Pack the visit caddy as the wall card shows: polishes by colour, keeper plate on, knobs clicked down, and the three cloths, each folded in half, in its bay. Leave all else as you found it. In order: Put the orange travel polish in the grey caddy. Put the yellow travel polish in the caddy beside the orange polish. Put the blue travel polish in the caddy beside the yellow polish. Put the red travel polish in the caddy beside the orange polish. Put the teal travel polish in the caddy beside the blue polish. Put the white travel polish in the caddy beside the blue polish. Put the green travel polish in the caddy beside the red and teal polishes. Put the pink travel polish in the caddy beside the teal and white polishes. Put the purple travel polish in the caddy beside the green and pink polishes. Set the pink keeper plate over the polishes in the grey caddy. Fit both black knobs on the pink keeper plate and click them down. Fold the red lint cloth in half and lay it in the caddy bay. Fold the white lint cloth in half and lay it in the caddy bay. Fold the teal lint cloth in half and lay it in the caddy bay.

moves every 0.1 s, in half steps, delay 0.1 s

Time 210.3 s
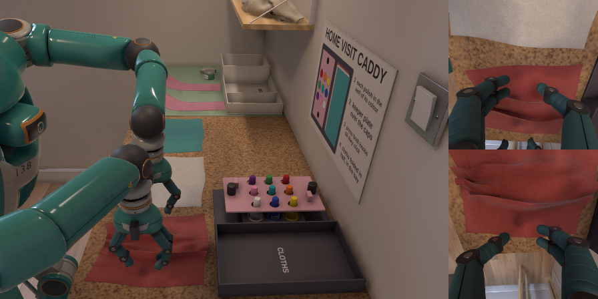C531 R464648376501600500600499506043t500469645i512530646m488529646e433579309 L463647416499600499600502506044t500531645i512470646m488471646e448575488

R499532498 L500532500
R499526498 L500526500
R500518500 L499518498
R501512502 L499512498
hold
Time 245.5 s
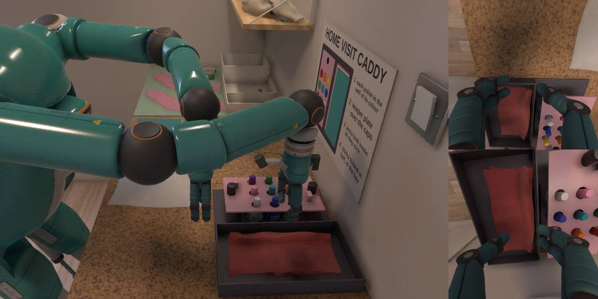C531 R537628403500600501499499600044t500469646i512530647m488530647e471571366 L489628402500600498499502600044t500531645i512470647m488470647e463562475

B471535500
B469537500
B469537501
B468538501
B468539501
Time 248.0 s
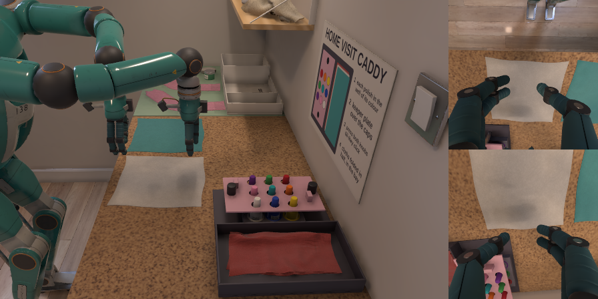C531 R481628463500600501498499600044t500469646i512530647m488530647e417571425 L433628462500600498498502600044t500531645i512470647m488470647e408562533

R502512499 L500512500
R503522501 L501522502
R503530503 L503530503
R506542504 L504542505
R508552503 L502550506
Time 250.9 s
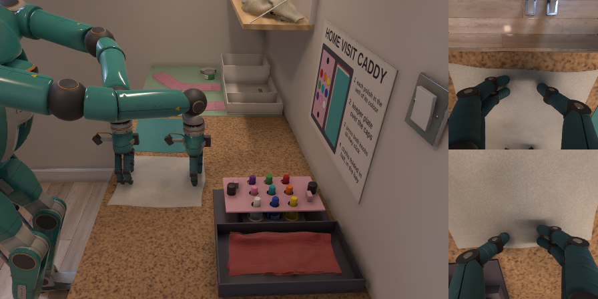C531 R484655465500600501499499600044t500469645i512530647m488530647e416584436 L434655464500600498499502600044t500531645i512470646m488470647e406577532

L500504500503500501500
hold
R499504498 L500504500500500500500
hold
L500506500
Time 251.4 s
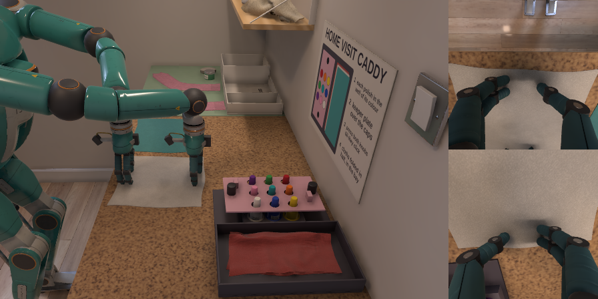C531 R484655465500600500499500600044t500469646i512530646m488530647e416584436 L434655464500600499499501600044t500531646i512470646m488470647e406577531

hold
Li500500501
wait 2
Rt500505500i500495500m500495500 Lt500494500i500505500m500505500
hold
R502506499t500505500 Li500505500m500505500
R501506497t500505500i500495500m500495500 L500506500t500499499i500506500m500505500
Rt500505500i500495500m500495500 Li500506500m500505500
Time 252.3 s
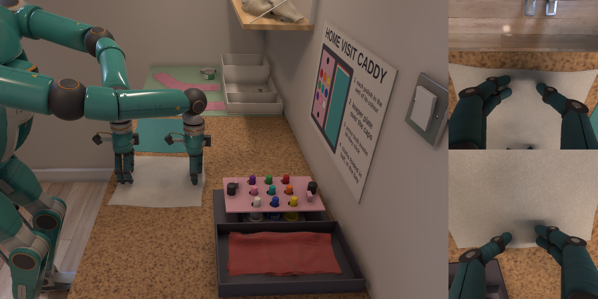C531 R484655465500600501499499600035t500474646i512525647m488528647e416584437 L434654464500600499499501600039t500530646i512472647m488475647e406577531

R500506496t500505500i500495500m500495500 L500504500m500505500
Rt500505500i500495500m500499500 L501504502i500506500m500505500
Rt500505500i500495500 L501506502i500506499m500505500
Rt500506500i500495500 Li500502499m500505500
R500508496t500506500i500495500 Lm500505500
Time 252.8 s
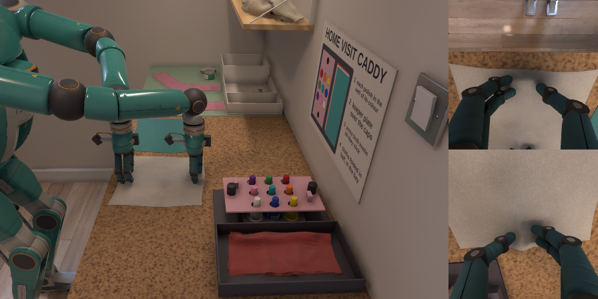C531 R484655465500600501499499600027t500480646i512520647m488529647e416584436 L434654464500600499499501600034t500530645i512475647m488482647e406577531

Rt500506500i500494500m500499500 L501506504m500505500
Rt500506500i500499500 Li500501500m500505500
R500506496t500506499 L501508504i500501500m500505500
Rt500507499 Lm500506499
Rt500506499 L501506504t500494499i500504499m500505498
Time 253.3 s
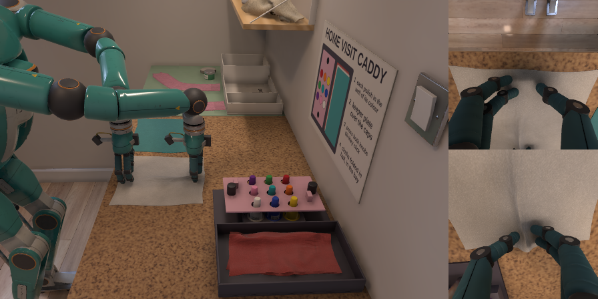C531 R484655465500600501499499600019t500487646i512520647m488528647e416584437 L434655464500600499499501600033t500530645i512475646m488486647e406577531

Rt500505500 Lt500482495i500513496m500514494
R501508497t500505500 Lt500471489i500522493m500522490
Rt500505500 Lt500472487i500524491m500521489
R501506497t500503500 Lt500480491i500519494m500517493
Rt500511494i500489496m500490497 L500504500t500489496i500512496m500513495
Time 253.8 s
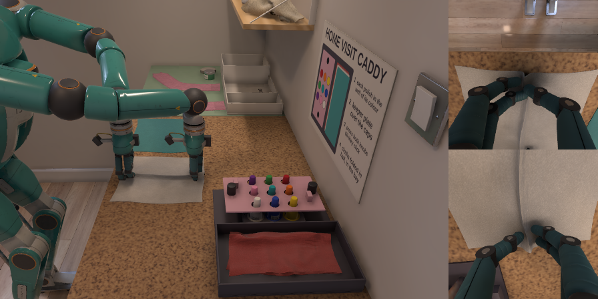C531 R484655465500600501499499600013t500494646i512521647m488528647e416584437 L435655464500600499499501600000t500504636i512495640m488503640e406578531

Rt500521487i500480492m500480494 Lt500490497m500513495
Rt500527481i500474489m500474491 L500506500t500488495i500512495m500514494
Rt500520485 Lt500487494i500512495m500515493
Rm500484494 Lt500486493i500513494
Rt500519487 Lt500485492i500513494m500516492
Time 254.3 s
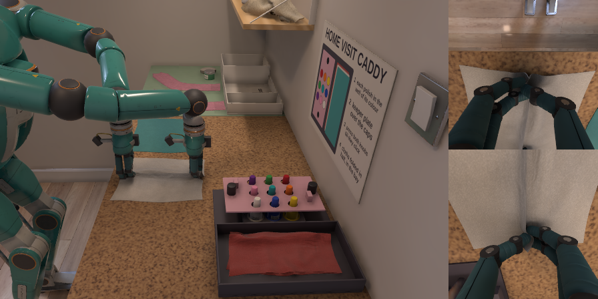C531 R484656465500600500499500600000t500504640i512513644m488516644e416584437 L435655464501600499499501600000t500504639i512496643m488505642e406578531

Li500514494
Lt500484491i500514493m500516491
R500500500i500480491 L499508503i500514493m500516491
R500498500m500484494 L499506503t500483491i500513493
R500494500 L499502503
R500488500 L501496502t500483490
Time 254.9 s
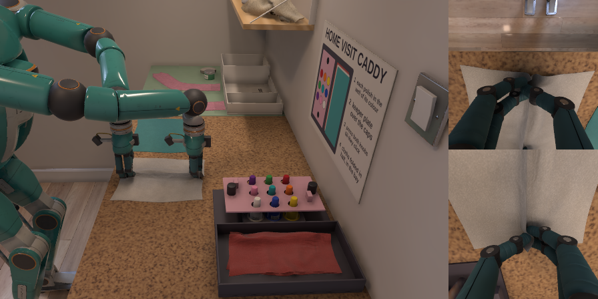C531 R484655465500600500499500600000t500504641i512513645m488517644e416584436 L435654464501600499499501600000t500504640i512501641m488505643e406577531

R502482499i500479491 L501488502t500483490i500511494m500517490
R502478499 L500480500t500483490
R501472502t500519486 L498472501
R498468501t500520486 L498468501t500484490i500511494
R497462499m500483494 L500462500
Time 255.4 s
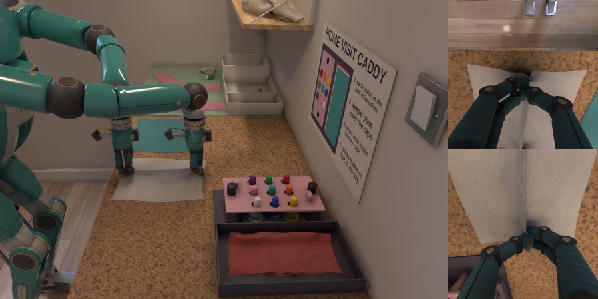C531 R484649465500600500499500600000t500504641i512513645m488516644e417581434 L435650464500600499499501600000t500502640i512502641m488507643e407574532

R500458500 L499458498t500484490
R500454500m500483493 L500456500
R500454500 L500454500
R500454500 L500452500
R498454501 L499452498
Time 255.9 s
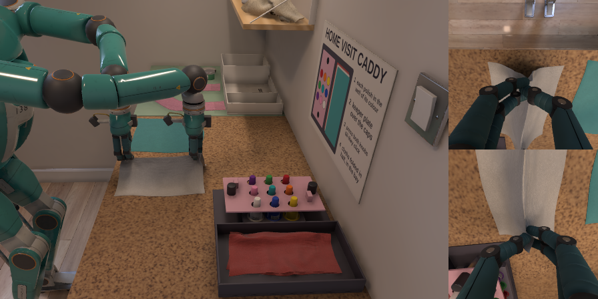C531 R484637465500600500499500600000t500504641i512513645m488516645e417576431 L435638464500600499499501600000t500502640i512502641m488507643e408567534

R499450498 L500452500
R501452497 L501452497
R503452497 L504452494
R503456492 L505456492
R508456486502498499500 L508456486
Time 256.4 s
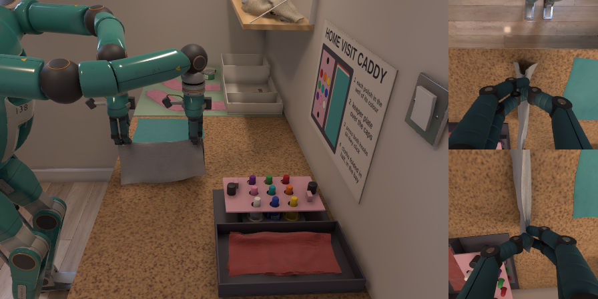C531 R485623464500600500499500600000t500504641i512513645m488516645e418569431 L435623463500600499499501600000t500502640i512502641m488507643e408560533

R511456483501498497500 L510458481497498499500
R513460478500498494500 L513462478497498497500
R516464475499498492500 L517464476496498495500
R518468469501498491500 L519466471493498494500
R520470469500498489500i500479490 L520472469493498494500
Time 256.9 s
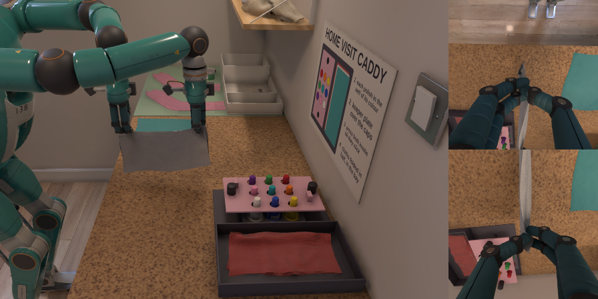C531 R488613459505600501497499600000t500504641i512513645m488516645e417564427 L439614458503600497498503600000t500502640i512502641m488507643e405555527

R518474469500498489500e498480477 L519476471493498494500
R517478472499498492500 L517478472495498493500
R516480475500498494500 L516480475496498495500
R515482477500498494500 L515484477497498497500
R514484480500498494500 L514484480497498497500
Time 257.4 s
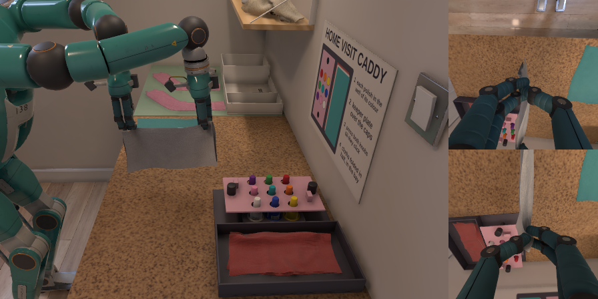C531 R493606450513599501495500600000t500504641i512513645m488516645e417560424 L444607450508599492496509600000t500502640i512502641m488507643e401553518

R511486483500498496500 L511486483497498497500
R508490486500498496500 L508490486497498497500
R506492489 L506492489t500484490
R505496492499500498500 L505494492497500499500
R505496496 L503496497
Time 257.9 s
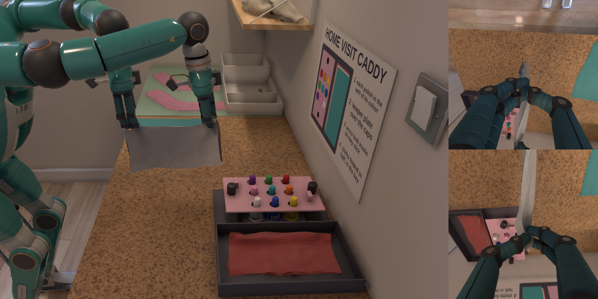C531 R495604447516599501494500600000t500504641i512513645m488516645e416559422 L446605446510599490495511599000t500502640i512502641m488507643e398552514

R502498499499500498500 L502498499499500498500
hold
hold
hold
hold
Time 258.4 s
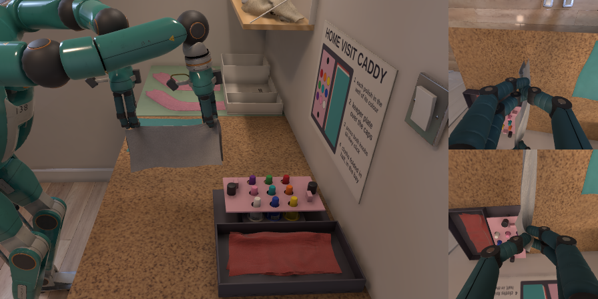C531 R496603446517598501494500600000t500504641i512513645m488516645e416559422 L447604446511599489495512599000t500502640i512502641m488507643e398552514

R500500500
hold
hold
hold
hold
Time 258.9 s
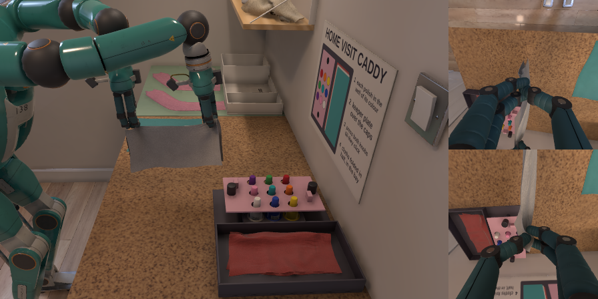C531 R496603446517598501494500600000t500504641i512513645m488516645e416559422 L447604446510599489495512599000t500502640i512502641m488507643e398552514

hold
hold
hold
hold
hold
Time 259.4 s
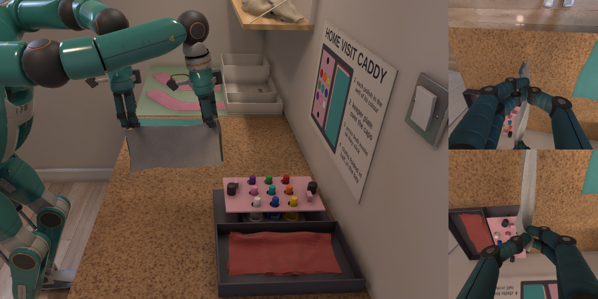C531 R496603446517598501494500600000t500504641i512513645m488516645e416559422 L447604446510599489495512599000t500502640i512502641m488507643e398552514

B501499500
B503497500
B506493500
B509488500
B512484500
B516481500
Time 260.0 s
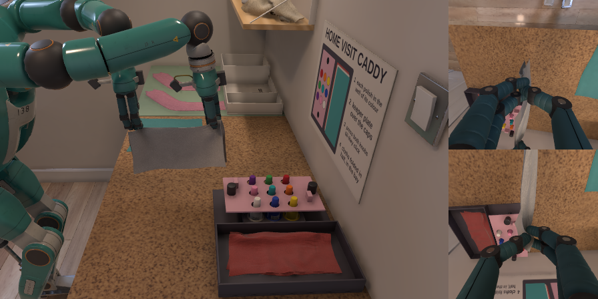C531 R500603441517598501494500600000t500504641i512513645m488516645e420559418 L451604441511599489495512599000t500502640i512502641m488507643e402552509

B519477499
B522474499
B524471500
B526468500
B528466500
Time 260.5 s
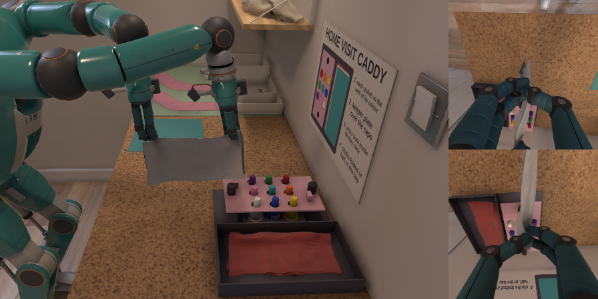C531 R512603428517598501494500600000t500504641i512513645m488516645e433559404 L463604428511599489495512599000t500502640i512502641m488507643e415552496

B529464499
B530463499
B531462500
B532462500
B532462500
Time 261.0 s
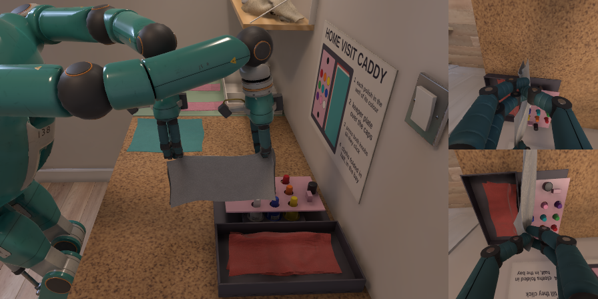C531 R532603407517598501494500600000t500504641i512513645m488516645e450559385 L483604406510599489495512599000t500502640i512502641m488507643e433552476

B531462499
B530463499
B529464500
B528466500
L500500500 B526469500
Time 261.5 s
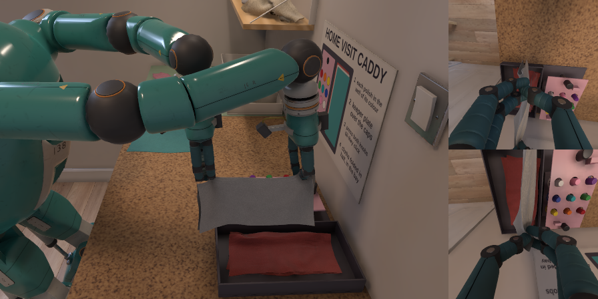C531 R549603388517598501494500600000t500504641i512513645m488516645e467559366 L500604388510599489495511599000t500502640i512502641m488507643e450552458

B523471499
B521474500
B518477500
B516481500
B512485499
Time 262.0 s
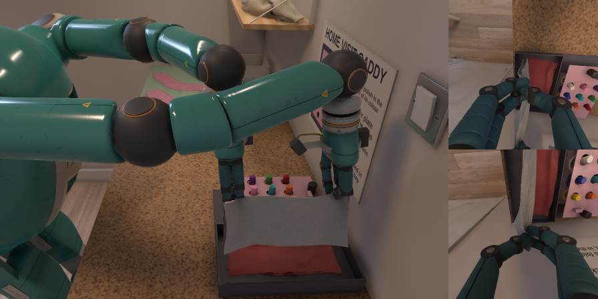C531 R560603376517598501495500600000t500504641i512513645m488516645e479559353 L510604375510599489496511599000t500502640i512502641m488508643e461552444

B509489500
B506494500
hold
hold
hold
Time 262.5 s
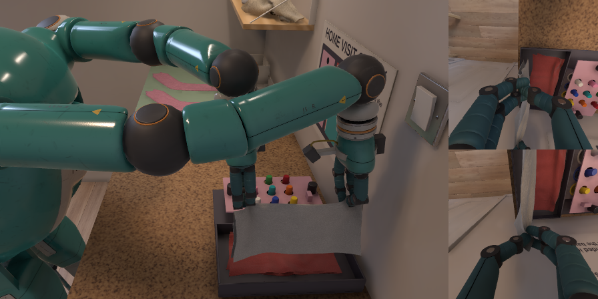C531 R562603374517598501495500600000t500504641i512513645m488516645e482559350 L513604374510599489496512599000t500502640i512502641m488508643e464552441

hold
hold
hold
hold
hold
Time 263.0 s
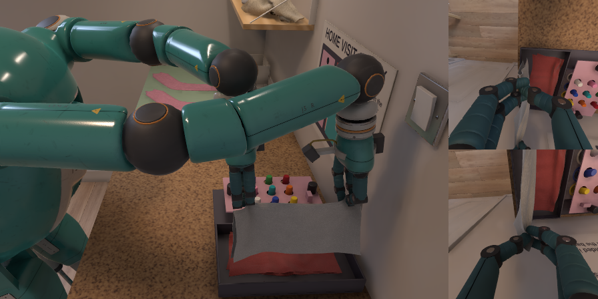C531 R561603374517598501495500600000t500504641i512513645m488516645e482559350 L512604374510599489496512599000t500502640i512502641m488508643e464552442

hold
hold
hold
hold
hold
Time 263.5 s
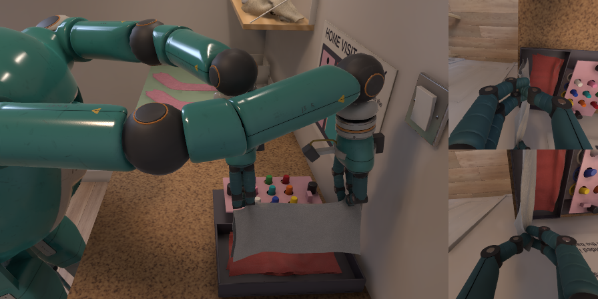C531 R561603374517598501495500600000t500504641i512513645m488516645e482559350 L512604374510599489496512599000t500502640i512502641m488508643e464552442

hold
hold
R501502502 L500502500
R501506502 L500504500
R501510504 L502508499
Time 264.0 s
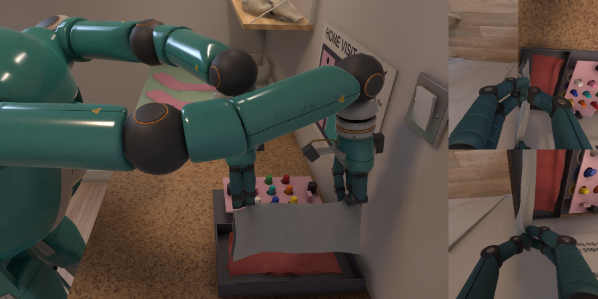C531 R562604374517598501495500600000t500504641i512513645m488516645e482559350 L512605374510599489496512599000t500502640i512502641m488508643e464552442

R502514506 L504512500
R503520507 L504516500
R504524509 L504520500
R502528512 L506524500
R503532514 L506526500499498498500
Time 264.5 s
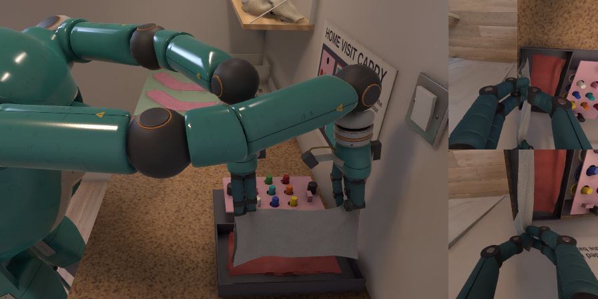C531 R562610377517598501495500600000t500504641i512513645m488516645e482562352 L514610373510599489495512599000t500502640i512502641m488508643e464555441

R505536513 L504528500
R504536511 L504530500
R503536507 L503528501
R501536504 L500524500
R501534502 L500520500
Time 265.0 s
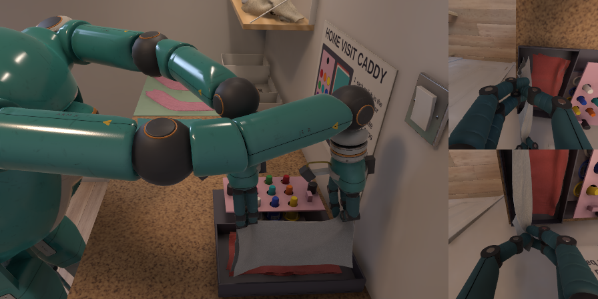C531 R563619379517599501495500600000t500504641i512513645m488516645e483567354 L514617374511599489495512599000t500502640i512502641m488508643e465559442

R500532500 L499518498
R500528500 L499516498
R500524500 L499512498
R500518500 L500506500
R500516500 L500504500
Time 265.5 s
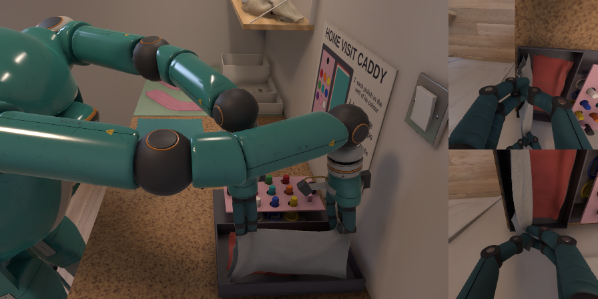C531 R563626379517598501495500600000t500504641i512513645m488516645e483571353 L514620373511599489495512599000t500502640i512502641m488508643e465561441

R501510502
R500506500
hold
hold
hold
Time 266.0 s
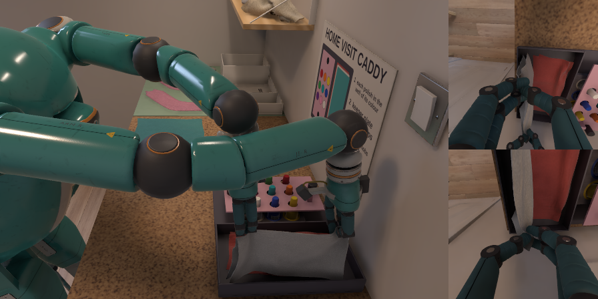C531 R563627379517598501495500600000t500504641i512513645m488516645e482571354 L514621373511599489495512599000t500502640i512502641m488508643e465561441

hold
hold
hold
R501500502 L502500499
R503506503 L504504500
R500500500 L500500500
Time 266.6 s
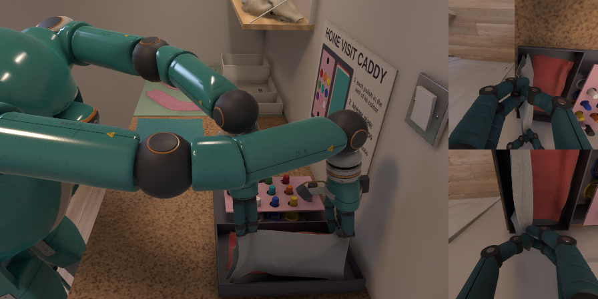C531 R563628379517598501494500600000t500504641i512513645m488516645e483571354 L515621373511599489495512599000t500502640i512502641m488508643e465561441

hold
hold
hold
hold
hold
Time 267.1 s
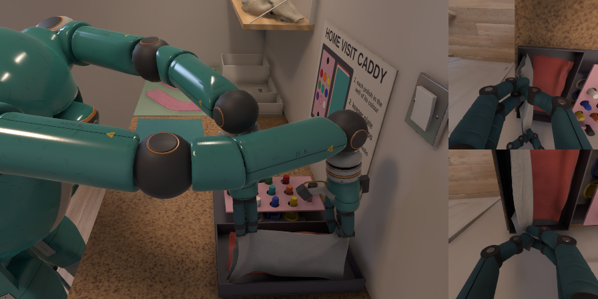C531 R563627379517598501495500600000t500504641i512513645m488516645e483571354 L515621373511599489495512599000t500502640i512502641m488508643e465561441

hold
hold
hold
hold
hold
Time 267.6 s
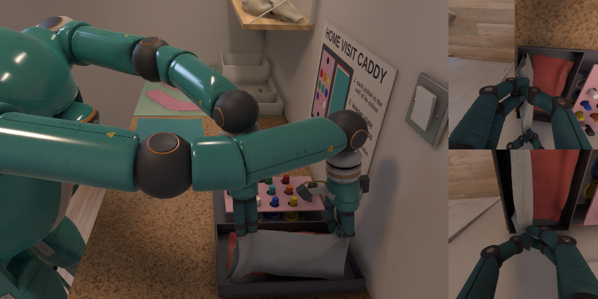C531 R563627379517598501495500600000t500504641i512513645m488516645e482571354 L515621373511599489495512599000t500502640i512502641m488508643e465561441

hold
hold
hold
hold
hold
R503506501504500499500 L503506501496500500500
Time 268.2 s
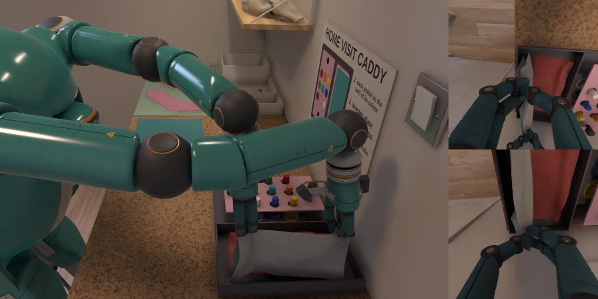C531 R563627379517598501495500600000t500504641i512513645m488516645e482571354 L515621373511599489495512599000t500502640i512502641m488508643e465561441

R503512501507500497500 L503510503493500498500
R504516500511498496500 L505514507491500499500
R504516500511498496500 L504516505489502500500
R505516502507500497500 L506518504
R504518505504500499500 L504518505
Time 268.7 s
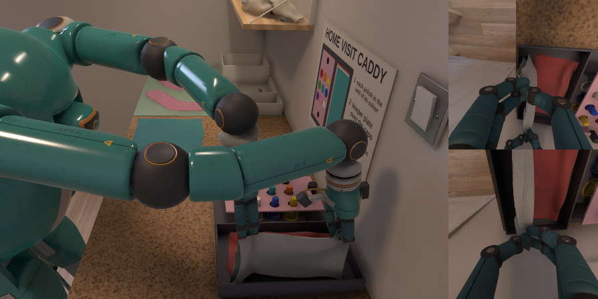C531 R564631380520598509494492600000t500504641i512513645m488516645e482575351 L516624374512598481496519598000t500501640i512502641m488508642e469563448

R503518507 L503520507
R502516510 L502522510503500501500
R501516513500502500500 L501520513503502501500
R499516513 L498520516503502501500
R499514513 L499520520504500499500
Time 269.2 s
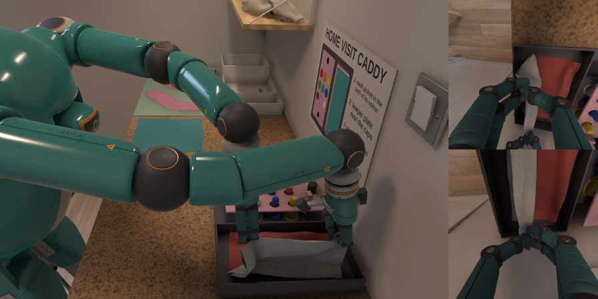C531 R564636382520597509494492599000t500504641i512513645m488516645e482577353 L516630377511598483496518598000t500501640i512502641m488508642e470566450

R501514513 L499518520504500499500
R501516513500502500500 L499518520503502501500
R499514513 L499518520503502503500
R499514513 L500520522504502500500
R499512513500502500500 L500518522504500500500
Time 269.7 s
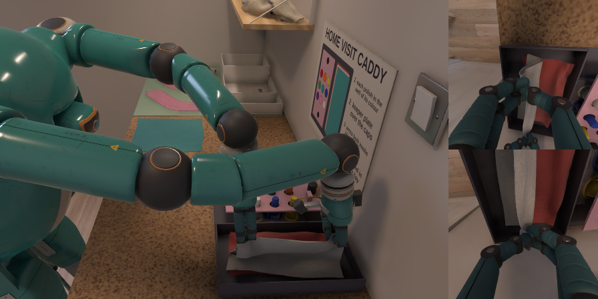C531 R564639386521597509495492600000t500504641i512513645m488516645e482579356 L516635383511598486498514599000t500501640i512502641m488508642e472568455

R499514513498502501500 L500518522504500500500
R501512513 L499516520505502502500
R501512513 L500518522505502502500
R501510513500502500500 L500518522504500500500
R499512513498502501500 L499516520504500500500
